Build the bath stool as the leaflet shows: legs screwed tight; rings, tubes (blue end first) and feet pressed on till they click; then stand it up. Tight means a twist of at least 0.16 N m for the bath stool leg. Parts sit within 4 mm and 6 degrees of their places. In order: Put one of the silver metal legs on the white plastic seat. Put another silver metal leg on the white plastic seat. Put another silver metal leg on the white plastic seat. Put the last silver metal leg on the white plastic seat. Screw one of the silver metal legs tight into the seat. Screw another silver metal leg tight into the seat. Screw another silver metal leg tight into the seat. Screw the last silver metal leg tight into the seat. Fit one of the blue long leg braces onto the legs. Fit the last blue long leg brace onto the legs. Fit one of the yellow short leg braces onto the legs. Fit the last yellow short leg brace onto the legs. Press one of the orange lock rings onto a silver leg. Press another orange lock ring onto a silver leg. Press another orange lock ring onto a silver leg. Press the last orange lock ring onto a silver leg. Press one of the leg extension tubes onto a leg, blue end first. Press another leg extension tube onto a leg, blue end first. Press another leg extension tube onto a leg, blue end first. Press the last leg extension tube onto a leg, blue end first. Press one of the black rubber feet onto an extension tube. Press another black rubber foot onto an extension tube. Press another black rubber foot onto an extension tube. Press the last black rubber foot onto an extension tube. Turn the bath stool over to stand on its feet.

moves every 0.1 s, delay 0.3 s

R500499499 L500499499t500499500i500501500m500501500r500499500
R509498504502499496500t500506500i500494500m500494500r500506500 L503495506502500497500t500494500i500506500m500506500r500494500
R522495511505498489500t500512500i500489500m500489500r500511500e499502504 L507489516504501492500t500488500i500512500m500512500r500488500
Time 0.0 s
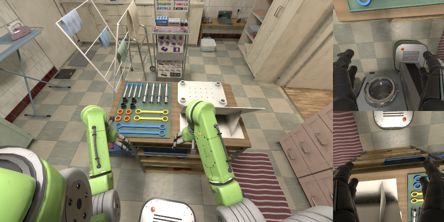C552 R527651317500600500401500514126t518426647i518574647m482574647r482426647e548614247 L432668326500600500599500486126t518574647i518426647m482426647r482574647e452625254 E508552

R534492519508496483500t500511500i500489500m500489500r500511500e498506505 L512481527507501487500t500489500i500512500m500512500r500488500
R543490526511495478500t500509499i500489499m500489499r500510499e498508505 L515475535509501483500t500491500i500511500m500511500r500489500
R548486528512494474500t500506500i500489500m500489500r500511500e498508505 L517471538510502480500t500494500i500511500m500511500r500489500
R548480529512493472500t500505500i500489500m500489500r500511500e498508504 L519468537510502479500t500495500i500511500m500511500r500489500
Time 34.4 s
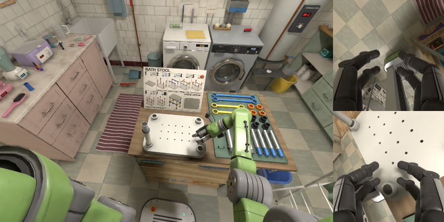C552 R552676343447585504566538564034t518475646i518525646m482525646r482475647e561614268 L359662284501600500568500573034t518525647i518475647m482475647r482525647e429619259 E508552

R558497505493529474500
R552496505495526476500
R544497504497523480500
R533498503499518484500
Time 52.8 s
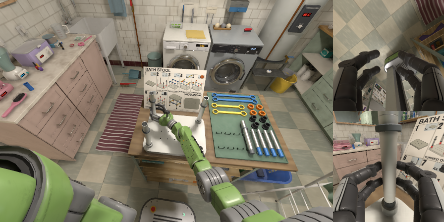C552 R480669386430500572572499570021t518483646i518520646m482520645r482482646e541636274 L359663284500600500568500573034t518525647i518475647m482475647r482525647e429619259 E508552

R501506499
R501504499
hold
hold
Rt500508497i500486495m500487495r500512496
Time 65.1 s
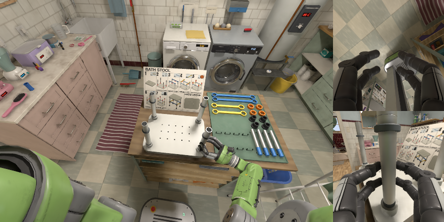C552 R549670330418498558558500582021t519482646i518519646m482519645r482482646e556633243 L359662284500600500568500573034t518525647i518475647m482475647r482525647e429619259 E508552

R500502499500500500500t500516493i500477490m500479492r500523490 L510497513500503500500i500499500m500499500
R502501498t500505498i500492498m500493498r500508498e500500500 L521495528500506500500e509500505
R511498491t500499500i500500501m500501500r500499500 L530493539500508500500e512499507
R521495485500500499500t500499500i500501500r500499500e502500498 L535491545500509500500e513493508
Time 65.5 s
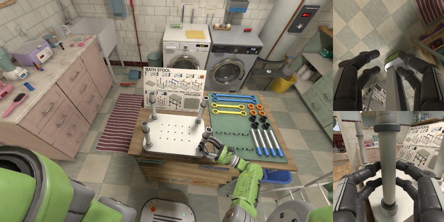C552 R549670330419498558558500581021t519482646i518519646m482519645r482482646e556633244 L360662287500600500570500572034t518525647i518475647m482475647r482525647e430619260 E508552

R526492485504497495500t500498500i500501499m500501499r500499499 L538490548501510500500e512488509
R523490489509494489500t500496500i500504499m500504500r500495500e511500507 L538490546501510499500
R518488498514490482500t500495500i500505500m500504501r500495500e514498512 L533490539501509499500
R514487506518486476500t500496501m500504501r500495501 L529492534500508499500
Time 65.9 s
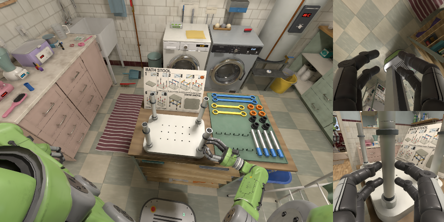C552 R555670325418499558558499582023t519481646i518520646m482520645r482481646e557634242 L372660303499600499577501563034t518525647i518475647m482475647r482525647e434619262 E508552

R512484513522482472500i500503501 L528491533501508500500
R510484517525480471500 L531490534501508500500
R508482519526478472500 L537488536501509499500e504492514
R506481520526476474500 L542485539501510499500e505491517
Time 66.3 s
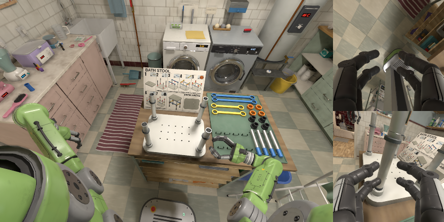C552 R562665327411516542532459585033t519475646i518524646m482524646r482476646e565632250 L388656322499600499586501551035t518525647i518475647m482475647r482525647e438615267 E508552

R504480521526475475500 L545483539500511499500e506488519
R503480522527474476500 L546481538500511499500
R501480522526472478500 L546481537501511499500
R500479522525471479500 L546481536501511500500
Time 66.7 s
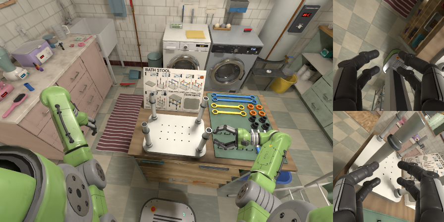C552 R565658334410537523488427568034t519475647i518525647m482525646r482475647e570628259 L403651337499600500592501540035t518525647i518474647m482474647r482525647e439611272 E508552

R500478523525470480500 L546481536501511500500
R500478523525469482500 L547481535501510499500
R500478523524467482500 L548481535501510499500
R501478524523467483500 L547481535501511499500
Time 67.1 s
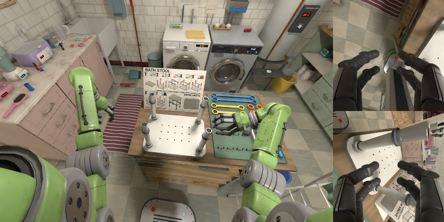C552 R565650345422563504438423513034t519475647i518525647m482525646r482475647e574614276 L426642355499600499598501522035t518525647i518475647m482474647r482525647e444603284 E508552

R501476526522465484500e494465529 L547481535501511499500e508491519
R500477526520464484500 L546483533501510499500
R499477527519464484500e495488517 L540486528500508500500e516480529
R498479528518463485500 L534489524501507500500
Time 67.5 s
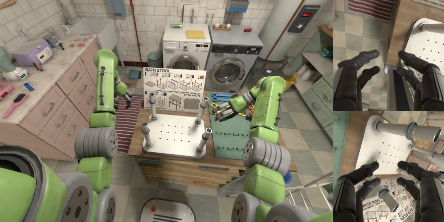C552 R566642354439579495428442461034t519475647i518525647m482525646r482475647e573603286 L444635369499600500600501508035t518525647i518474647m482474647r482525647e449596293 E508552

R495480528515463485500 L534491524501508499500
R493483526514466486500 L537492526501509499500
R492488522512470488500 L541495528501509499500
R492492519509475490500 L542498528501509500500
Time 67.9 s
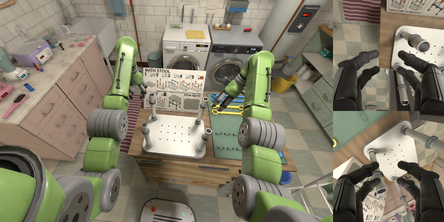C552 R567634367463592490455473415034t519475647i518525647m482525646r482475647e569592298 L462630381499600500600501495035t518525647i518474647m482474647r482525647e456589305 E508552

R492495516507479492500e493502510 L536500523502507500500e519493525
R492497513505482492500 L525501516502505499500
R489498514505481492500 L512500507
R487497515506479492500
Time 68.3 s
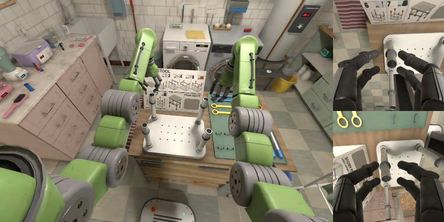C552 R564629377483598493493492401034t519475647i518525647m482525646r482475647e563589306 L480629393499600499598501482035t518525647i518475647m482474647r482525647e465582318 E508552

R489499512505482492500 L497500498501500500500
R492499508503487494500
R495500503502493497500
hold
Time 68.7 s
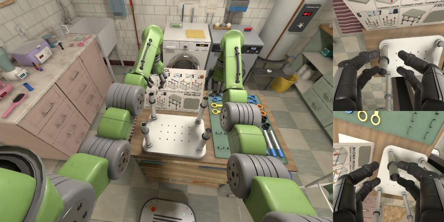C552 R560628384496600497522498402034t519475647i518525647m482525646r482475647e557589311 L485628396500600500598500479035t518525647i518474647m482474647r482525647e468579322 E508552

R501500498
hold
hold
hold
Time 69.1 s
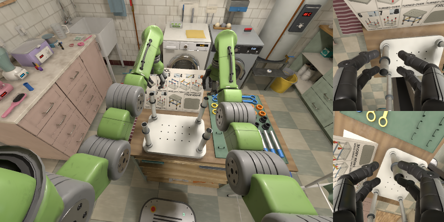C552 R559628386500600499530499405034t519475647i518525647m482525646r482475647e554591313 L485628397500600500598500479035t518525647i518474647m482474647r482525647e469579322 E508552

hold
R499499496
R499499495 L499500498
hold
L499499497
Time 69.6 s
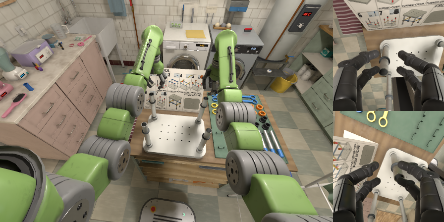C552 R559628387500600500530499405034t519475647i518525647m482525646r482475647e554591313 L485628397500600500598500479035t518525647i518474647m482474647r482525647e468579322 E508552

hold
hold
B496499502
B486498507
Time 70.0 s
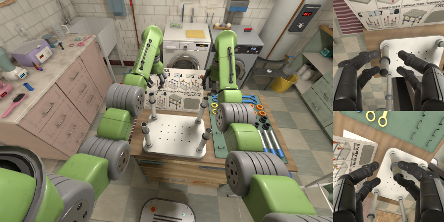C552 R559628386500600500530500405034t519475647i518525647m482525646r482475647e554591313 L484628397500600500598500479035t518525647i518474647m482474647r482525647e468579321 E508552

B476497511
B476496511
B486498507
hold
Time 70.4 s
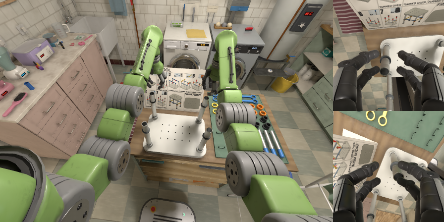C553 R559629385500600499530499405034t519475647i518525647m482525646r482475647e553591309 L484629395500600499598500479035t518525647i518474647m482474647r482525647e467579317 E508552

hold
hold
hold
hold
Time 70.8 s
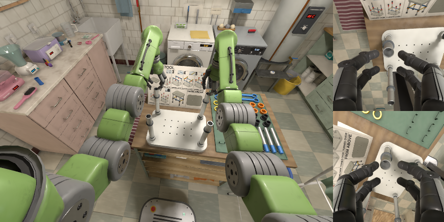C552 R559627388500600501530501405034t519475647i518525647m482525646r482475647e555591318 L485626398500600501598500478035t518525647i518474647m482474647r482525647e469580326 E508552

hold
hold
hold
hold
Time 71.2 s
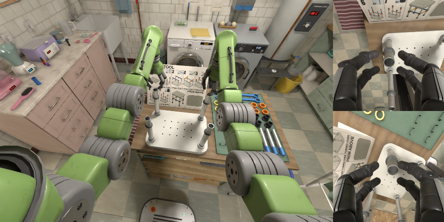C553 R559629385500600499530499405034t519475647i518525647m482525646r482475647e554591310 L484629396500600500598500479035t518525647i518474647m482474647r482525647e468579319 E508552

R500508500500507500500 L499509500500493500500
R500514499500513500500 L499516498500488500500
R499519496501511500500 L499521495500489500500
R499522495501506500500 L499522494500493500500
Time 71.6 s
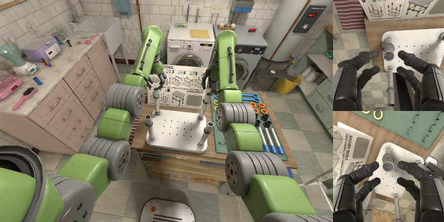C552 R559628386500600500529500404034t519475647i518525647m482525646r482475647e554592314 L484628397500600500598500480035t518525647i518474647m482474647r482525647e468580322 E508552

R499526495500503500500 L499526495
R499527496 L499528497
R500527498 L499528498
R500523499t500503500i500497500m500498501r500503500 L500523500t500497500i500503500m500503500r500497500
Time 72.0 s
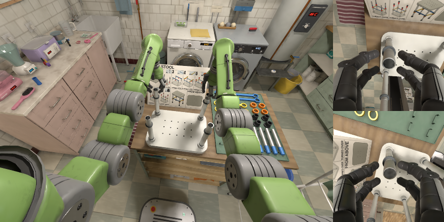C552 R558637385500600500516500401034t519475647i518525647m482525646r482475647e554597311 L484637395499600500600501493035t518525647i518474647m482474647r482525647e468584319 E508552

R500512499t500505500i500495500m500496501r500505500 L500513499t500495500i500506500m500506500r500494500
R500503498t500505500i500495500 L500503498t500495500
Rt500505500i500495500m500495500r500505500 Lt500495500i500506500m500506500r500494500
Rt500505500i500499500m500494500r500505500 Lt500495500i500506500m500506500r500494500
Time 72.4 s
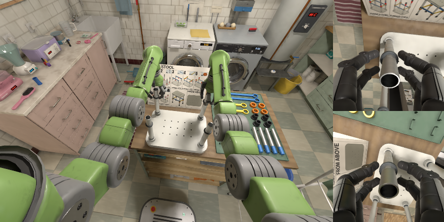C552 R558649385500600499515499401032t519476647i518524647m482524647r482476647e554603309 L484649395499600499600500494032t518524647i518476647m482476647r482524647e468591319 E508552

Rt500505500m500494500r500505500 Lt500500499i500506500m500506500r500494500
R499499498t500501500i500501500m500494500r500505500 Lt500501500i500501500m500506500r500499500
Rt500503499i500496499m500496498r500503499 Lt500495499i500506498m500505498r500494498
Rt500506497i500490497m500491496r500507497 Lt500492498i500508497m500506497r500491496
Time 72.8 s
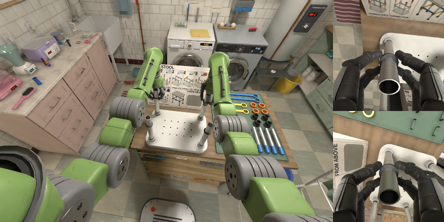C552 R559649385500600500515500401023t519481647i518520647m482519647r482481647e554603309 L484649395500600500600500494022t519519647i518481647m482482647r482519647e468591319 E508552

Rt500508497i500489497m500491496r500507497 Li500507497
R500499498500504500500i500491497 L500499498500504500500r500491497
R499498498501525500500 L499499498500525499500i500507497e500507502
R499498497501547500500 L499499498500547499500m500506498
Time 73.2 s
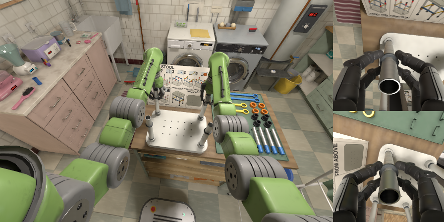C552 R558649385500600500515500401022t519482647i518520647m482517647r482484646e554603309 L484649395500600500600500494020t519519647i518483647m482484647r482518647e468591319 E508552

R499499497500557500500m500491497r500507498 L499499498500557500500
R500499498500559500500i500491497r500507497 L499499498500559500500i500510497m500508497r500491497
R499499497500560500500 L499499498500559500500t499493498m500509497r500490497
R499499497500560500500t499508497 L499499497500559500500i500511497
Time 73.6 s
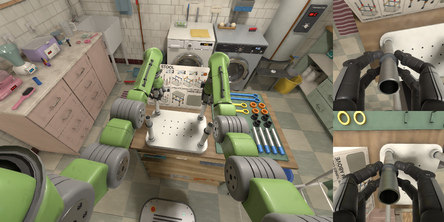C552 R558649385500600500479501402020t519483647i518519646m482517646r482484646e554603309 L484650395500600500591500459019t519518646i518483646m482484646r482518647e467594319 E508552

R499499497500559500500 L499499497500559500500e501508502
R499498497500559500500 L499499497500559500500i500511496r500490496
R499498497500559500500 L499499498500560500500
R499499497500559500500 L499499498500560500500
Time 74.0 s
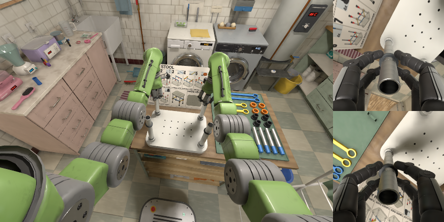C552 R558649385500600500406500466020t519482647i518518646m482516646r482484646e554600308 L484650395500600500514500401019t519517647i518482647m482484646r482517647e467598319 E508552

R498499497500559500500 L499499497500559500500
R498498497500560500500 L499499497500559500500
R498498497500560500500 L499499497500559500500
R498499498501559499500 L499499497500559500500
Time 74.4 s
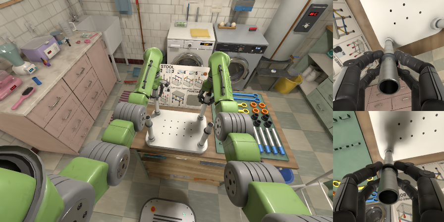C552 R559649385500600500414500552020t518483647i518518646m482516646r482484646e554596308 L484649395500600500431500427019t519517647i518483647m482484646r482517646e467600320 E508552

R498499498501559499500 L499499497500559500500
R498498498500559500500 L499499497500560500500
R498498498500559500500e501492503 L499499498500559500500e501499502
R498498498501560500500 L499499498500559501500
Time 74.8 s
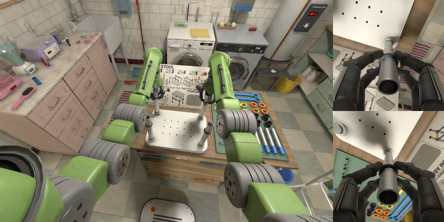C552 R559649385500600500476501597020t518483647i518518646m482516646r482484646e554593307 L484649395500600500400500496019t519517647i518483647m482484646r482517646e467602320 E508552

R498499498501559500500e500498502 L498499497500559500500e501498502
R498499498501559500500 L498499497500559500500
R498498498500559500500 L498499498500559500500
R498498498500555500500 L498499498500555500500
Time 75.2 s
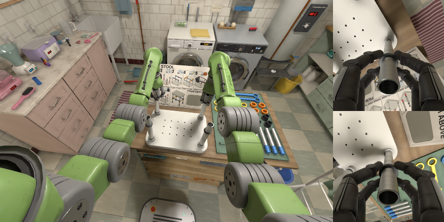C552 R559649385500600500561500579019t518483647i518518646m482516646r482484646e554589307 L484649395500600500435500576019t519517647i518483647m482484646r482517646e468602321 E508552

R499499499500534499500 L499499498500535500500
R499498499500512499500
Lt500494498i500509497m500508497r500492498
Re500520503 Lt500495498m500507498r500493498e499503501
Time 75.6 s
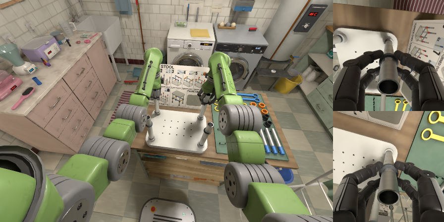C552 R558650385499600500600501498020t518483647i518518646m482516646r482485646e554585307 L484650395500600499522501597018t519517647i518483646m482484646r482517646e468603321 E508552

Li500510497m500508497r500492498
Li500509497m500506498r500493498
hold
Li500508497
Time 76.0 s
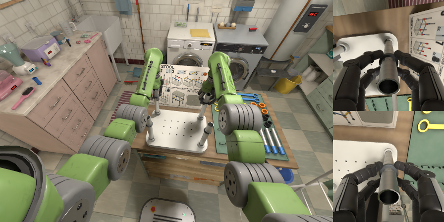C552 R558649385500600500600500494020t518483646i518518646m482517646r482485646e554588308 L484650395500600500527501596019t519517647i518483647m482484646r482517647e468604321 E508552

hold
hold
R499498499
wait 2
Rt500504499i500496499m500495498r500503499 Lt500498499i500504499m500503499r500497499
Rt500501500i500499500m500499500r500501500 Lt500499500i500501500m500501500r500499500
Rt500499500i500501500m500501500r500499500 Lt500501500i500499500m500499500r500501500
Rt500498500i500502500m500502500r500498500 Lt500502500i500498500m500498500r500502500
Rt500498500i500502500m500502500r500498500 Lt500502500i500498500m500498500r500502500
Rt500497500i500503500m500502500r500497500 Lt500503500i500497500m500497500r500503500
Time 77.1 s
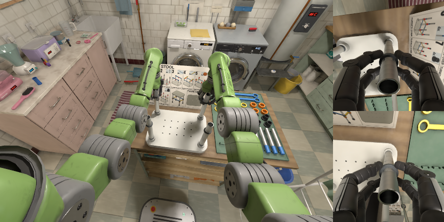C552 R558649386500600500600500494022t519482647i518520647m482518647r482483646e554590308 L484650395500600500526500596022t519519647i518481647m482483647r482518647e468604322 E508552

Rt500494500i500506500m500507500r500493500 L499499498t500506500i500494500m500492500r500507500
Ri500505500m500507499r500491500 Lt499505500m500491500r500506500
R500499498i500502500r500494500 Lm500494500r500504500
Rm500502500 Lm500498500
R500499498500487500500 L500498498501487500500
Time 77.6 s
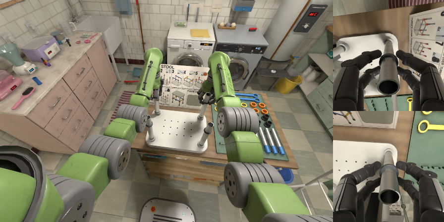C552 R558649386500600500600500494029t519478647i518523647m482521647r482480646e554590308 L484650395499600500526501596028t519522647i518478647m482479647r482522647e468604321 E508552

R500499498500463500500m500499500 L500498498501463500500m500501500
R500499498500447501500m500499500 L500499497500447500500
R500499498500442501500 L499500497500442500500
R500499498500441500500 L500499498500441500500
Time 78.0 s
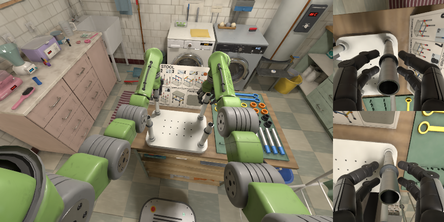C552 R558649386500600500600500502035t519475647i518525647m482527647r482474646e554590308 L484650395500600500519500598035t518525647i518475647m482474647r482526647e468604321 E508552

R500500498500441500500 L500499498500441499500
R500500498500441500500e500509504 L499498498500441500500
R500499498500441500500 L499499498500441500500
R499499498500441500500 L500499498500441500500
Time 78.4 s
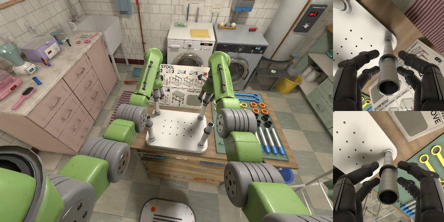C552 R558649386500600500565500576035t519475647i518525647m482526647r482474646e554593308 L484650395499600500439500580035t518525647i518474647m482474647r482526647e468602321 E508552

R499499498500441500500 L500499498500441500500
R500499497499441500500 L500499498500442500500
R500499498499441500500 L500499498500441500500
R500499498500441501500 L500499498501441500500
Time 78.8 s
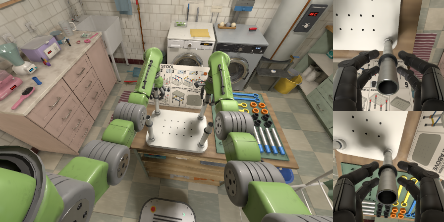C552 R558649386500600500481500598035t519475647i518525647m482526647r482474646e554597309 L484649395500600500400500502035t518525647i518474647m482474647r482526647e468599320 E508552

R499499498500441501500 L499499498501441500500
R500499498500441500500 L499499498500441500500
R500498498500441500500 L499498498500441500500
R500499498500441500500 L500498499500441500500
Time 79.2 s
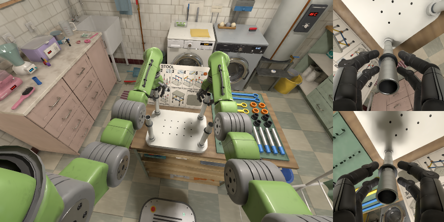C552 R558649386500600500407500537035t519475647i518525647m482526647r482474646e554599309 L484649395500600500444500417035t518525647i518474647m482474647r482526647e468594319 E508552

R500499498500441500500 L500499498500441500500
R499499498500441500500 L500499498501441500500
R499499498500441500500 L500499498501441500500
R500499498500441500500 L500499498501442500500
